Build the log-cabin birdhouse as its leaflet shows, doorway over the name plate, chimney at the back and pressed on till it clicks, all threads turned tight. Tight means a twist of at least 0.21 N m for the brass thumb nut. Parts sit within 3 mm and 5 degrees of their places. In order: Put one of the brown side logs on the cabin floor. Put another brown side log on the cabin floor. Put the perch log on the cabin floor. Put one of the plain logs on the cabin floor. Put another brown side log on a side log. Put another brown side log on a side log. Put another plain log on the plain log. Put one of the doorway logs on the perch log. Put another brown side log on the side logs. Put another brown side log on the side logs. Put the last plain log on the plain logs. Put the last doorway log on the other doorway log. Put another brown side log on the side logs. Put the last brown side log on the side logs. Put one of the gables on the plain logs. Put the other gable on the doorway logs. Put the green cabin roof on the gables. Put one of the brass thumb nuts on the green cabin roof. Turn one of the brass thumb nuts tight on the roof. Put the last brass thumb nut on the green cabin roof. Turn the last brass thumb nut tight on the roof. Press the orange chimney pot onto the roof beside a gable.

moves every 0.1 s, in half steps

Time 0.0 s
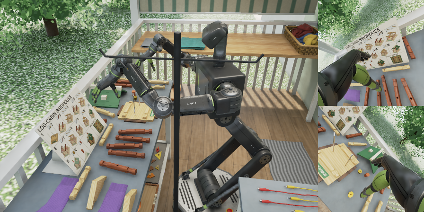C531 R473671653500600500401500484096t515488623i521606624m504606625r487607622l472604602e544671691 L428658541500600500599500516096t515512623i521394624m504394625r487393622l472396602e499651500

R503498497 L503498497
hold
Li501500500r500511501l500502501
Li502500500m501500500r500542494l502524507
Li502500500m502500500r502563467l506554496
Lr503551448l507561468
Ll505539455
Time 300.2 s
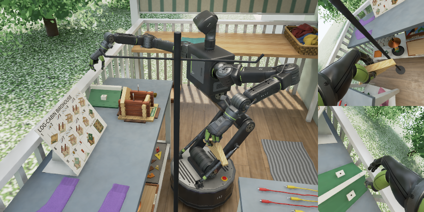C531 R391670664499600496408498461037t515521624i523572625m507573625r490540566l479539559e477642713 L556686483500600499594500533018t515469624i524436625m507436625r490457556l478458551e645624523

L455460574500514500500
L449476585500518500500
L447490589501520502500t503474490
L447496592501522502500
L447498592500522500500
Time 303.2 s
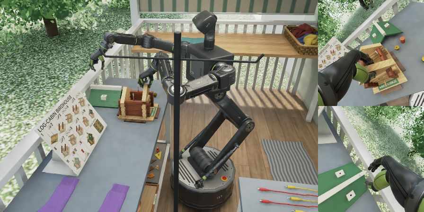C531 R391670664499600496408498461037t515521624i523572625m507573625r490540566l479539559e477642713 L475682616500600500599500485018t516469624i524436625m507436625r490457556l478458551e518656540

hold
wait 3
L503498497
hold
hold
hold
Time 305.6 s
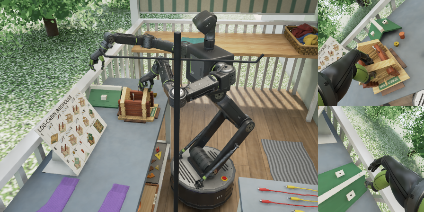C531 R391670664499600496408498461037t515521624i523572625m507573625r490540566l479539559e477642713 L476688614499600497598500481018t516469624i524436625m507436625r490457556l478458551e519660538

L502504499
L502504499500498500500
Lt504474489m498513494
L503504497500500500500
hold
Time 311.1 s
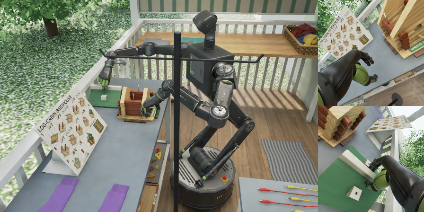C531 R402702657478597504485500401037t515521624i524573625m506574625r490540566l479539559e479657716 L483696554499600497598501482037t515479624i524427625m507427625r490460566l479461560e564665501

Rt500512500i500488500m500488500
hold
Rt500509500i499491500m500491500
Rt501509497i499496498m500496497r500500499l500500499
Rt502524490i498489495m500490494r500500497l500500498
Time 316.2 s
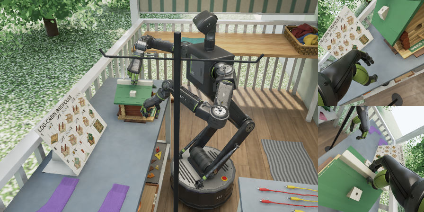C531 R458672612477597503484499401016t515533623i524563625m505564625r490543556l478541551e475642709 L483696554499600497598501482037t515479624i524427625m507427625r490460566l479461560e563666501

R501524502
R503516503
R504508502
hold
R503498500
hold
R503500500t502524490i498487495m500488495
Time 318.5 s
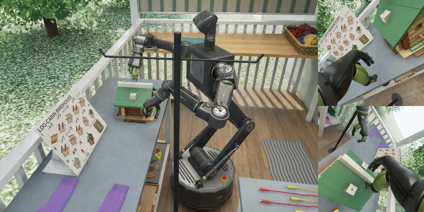C531 R461664618479598500494499400042t515518624i524575625m506576625r490540566l479540559e478640714 L483696554499600497598501482037t515479624i524427625m507427625r490460566l479461560e564665501

R539516569499470493500
R539546569499468490500
R536560564499466490500 L501498502
R533562558501466492500
R534560555502466490500
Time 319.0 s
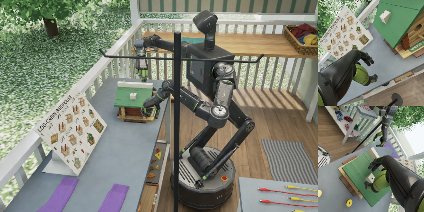C531 R470677634487599496523499403042t515518624i524575625m506576625r490540566l479540559e487647728 L483696554499600497598501482037t515479624i524427625m507427625r490460566l479461560e563665501

R532558554504466489500
R532560557505466491500
R533560558505466493500
R537564560505466493500
R537566560505468493500
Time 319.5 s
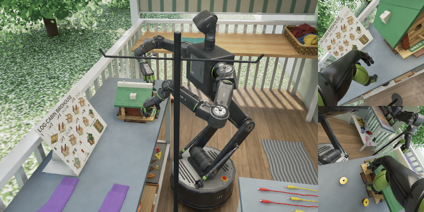C531 R479695650496600497553500415042t515518624i524575625m506576625r490540566l479540559e497651737 L483696554499600497598501482037t515479624i524427625m507427625r490460566l479461560e563665501

R535562557505472493500
R531556552503478495500
R526546543503486497500
R520532530502492499500
R513514515
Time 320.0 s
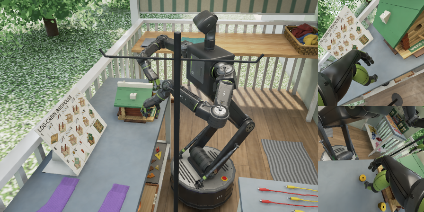C531 R486708662500600499565499424042t515518624i524575625m506576625r490540566l479540559e504652742 L483696554499600497598501482037t515479624i524427625m507427625r490460566l479461560e563665501

R504502505
hold
R502498499
R502500499
R500510497501500502500
R502522496
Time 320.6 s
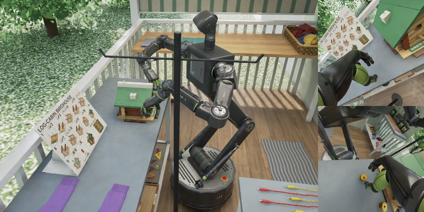C531 R486710662500600500565500424042t515518624i524575625m506576625r490540566l479540559e504652742 L483696554499600497598501482037t515479624i524427625m507427625r490460566l479461560e563665501

R503532497
R502536499
R502534499
R503528500
R501522502
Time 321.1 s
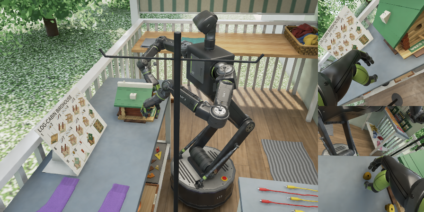C531 R486719662500600500565500424042t515518624i524575625m506576625r490540566l479540559e503654741 L483696554499600497598501482037t515479624i524427625m507427625r490460566l479461560e563665501

R503516500
hold
hold
hold
Rt500511500i500489500m500489500
hold
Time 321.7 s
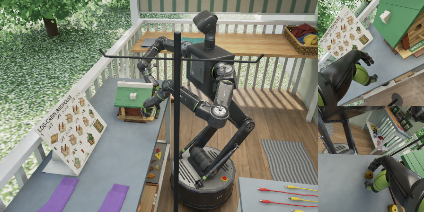C531 R486721662500600500565500424038t515520624i524573625m506573625r490540566l479540559e503655741 L483696554499600497598501482037t515479624i524427625m507427625r490460566l479461560e563665501

Rt500511500i500488500m500488500
Rt500508500i500495500m500495500
Rt500498500i499500500m500499500
Rt500505498i499498499m500497498r500500499
Rt501513496i499494498m500493497r500500497l500500498
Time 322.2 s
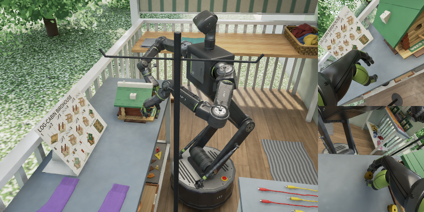C531 R486721662500600500565500424022t515527624i523564625m506565625r490540566l479540559e503655741 L483696554499600497598501482037t515479624i524427625m507427625r490460566l479461560e563665501

Rt502519494i499491497m500491496
Rr500500497l501500497
R503498500i499491498m499490497r500500497
R503490500t501517495l501501498
R502478499m499490496r500500497l500500498
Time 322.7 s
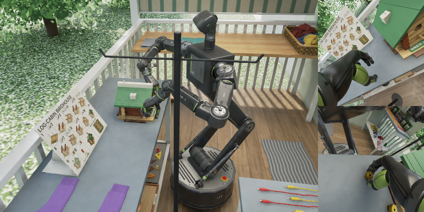C531 R486720662500600500565500424019t516529624i524563625m506564625r490540561l479540555e503655741 L483696554499600497598501482037t515479624i524427625m507427625r490460566l479461560e563665501

R500460497i499491497l500500498
R500442497r500501497l500500498
R490428485500498500500e485486492
R476420465500494500500r500501498l500501498
R466418450500492500500
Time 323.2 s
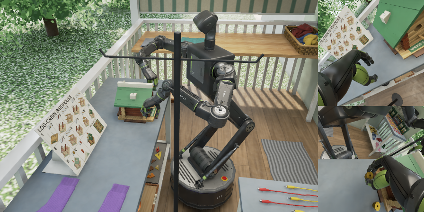C531 R481700655499600500568500427018t516529624i524562625m506563625r490541557l478541552e497652737 L483696554499600497598501482037t515479624i524427625m507427625r490460566l479461560e563665501

R461420444502492499500
R458424441502490499500i498493498r500501499l500501499
R457424439500490500500
R457424439498490501500e438482427
R459426438500490500500i499492497r500501499e443476423
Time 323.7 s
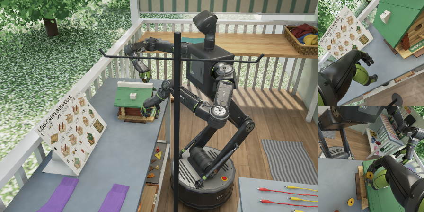C531 R470682640500600500574500433019t516529624i523562625m506563625r490542556l478542551e483651722 L483696554499600497598501482037t515479624i524427625m507427625r490460566l479461560e563665501

R459432438500492500500e449474420
R458442441498494501500e460476424
R464462451500496503500e470480436
R476492465
R486506480500498500500
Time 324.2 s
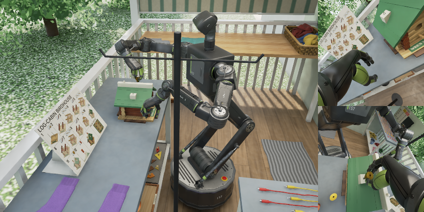C531 R461672627500600500577500436018t516529624i524562625m506563625r490542556l478542551e473645704 L483696554499600497598501482037t515479624i524427625m507427625r490460566l479461560e563666501

R495506494
R501502502498500501500
R504498502
Rt500518495m500491497r499501500
R503502500
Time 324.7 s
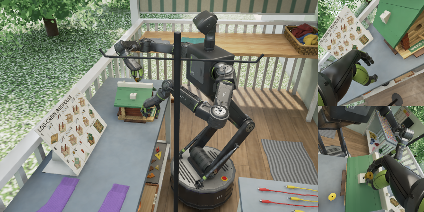C531 R460673627500600500577500436018t515529624i524562625m506563625r490543556l478542551e472646703 L483696554498600497598501482037t515479624i524427625m507427625r490460566l479461560e563666501

R503510503500500503500
R502514506
R504512505
R504510502
R503508500
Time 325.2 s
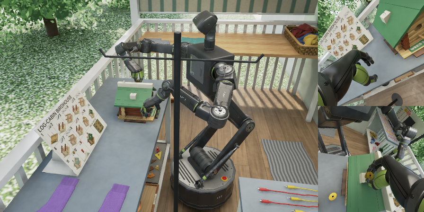C531 R461677627499600500577500436018t515530624i524562625m506564626r489543556l478542551e473647704 L483696554499600497598501482037t515479624i524427625m507427625r490460566l479461560e563666501

R501504502
hold
hold
R500502500500544500500
R502502499500586500500
R503500500499604498500e542490577
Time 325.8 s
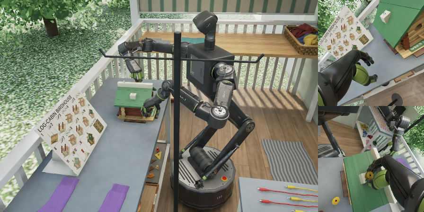C531 R461677627498600500554501416018t515530624i524562625m506564626r489543556l478542551e476648711 L483696554498600497598501482037t515479624i524427625m507427625r490460566l479461560e563666501

R503500500499606498500
R503502500499602498500m500489495
R503502500499596498500
R503502500499592498500
R503502500499590498500
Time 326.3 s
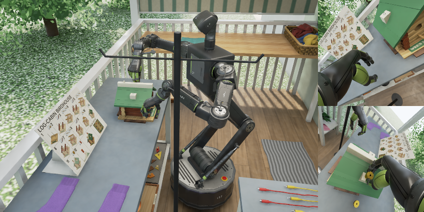C531 R461677627499600499464499407018t514530624i524562625m507564625r489543556l478542551e484644723 L483696554499600497598501482037t515479624i524427625m507427625r490460566l479461560e563665501

R503502500500592497500t503517494i498493498
R503504500502596499500
R503504500502602499500
R503504500502608499500
R503504500502612499500e453470398
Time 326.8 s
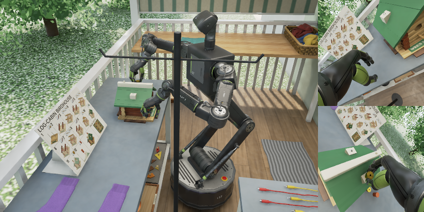C531 R460677627499600498404499473018t515530623i523562625m507564625r489543556l478542551e476640711 L483696554499600497598501482037t515479624i524427625m507427625r490460566l479461560e563665501

R503504500502616499500e467434392
R504504502503616497500e488402395
R503504503503616497500e508390397
R503504503503616497500e521394401
R503504503502616499500e532404405
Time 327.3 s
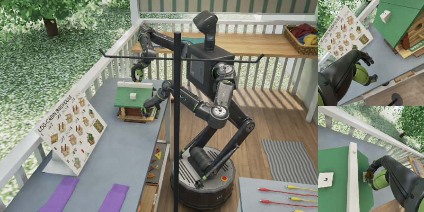C531 R460677626498600498431500572018t515530623i523562625m507564625r489543556l478542551e475615684 L483696554499600497598501482037t515479624i524427625m507427625r490460566l479461560e563665501

R503504503502614499500e539420413
R503502503502608499500e529454429
R503500503499590498500e522472448
R503496503499550498500
R503494503
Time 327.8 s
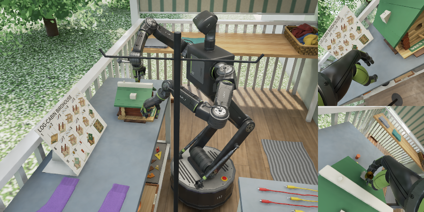C531 R460677627498600499507501600018t515529623i523562625m507564625r489543556l478542551e482602668 L483696554499600497598501482037t515479624i524427625m507427625r490460566l479461560e563665501

R503494503
hold
hold
R503490503
R503488503
Re505492496
